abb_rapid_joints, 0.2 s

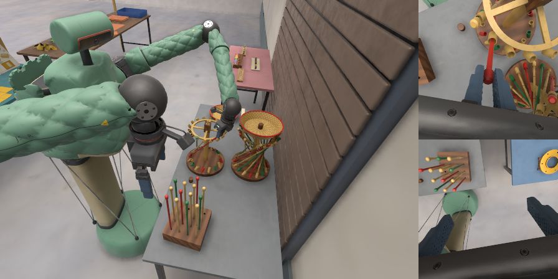R joints 19 117 2 117 123 -97 25, 496 -550 1446, 0 0 -100, 0 -100 0, 110. L joints 114 24 -121 109 -65 76 32, 661 33 1103, -21 15 -97, 63 77 -1, 15. Torso joints 783. Base. Camera 631 -890 1868, -2 75 -66, 100 8 5
T_ROB_R: MoveAbsJ [19.2,116.6,2.1,116.9,122.9,-97.2,25.0], vmax, fine, tool0;
T_ROB_R: g_MoveTo 110.0;
T_ROB_L: MoveAbsJ [113.7,24.1,-121.4,108.5,-65.4,75.8,32.4], vmax, fine, tool0;
T_ROB_L: g_MoveTo 14.6;
Set_torso [783.0];
Set_base [0.0,0.0,0.0];

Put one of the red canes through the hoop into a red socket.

T_ROB_L: MoveAbsJ [112.4,25.0,-122.6,110.6,-67.6,74.0,33.7], vmax, fine, tool0;
T_ROB_L: g_MoveTo 7.5;
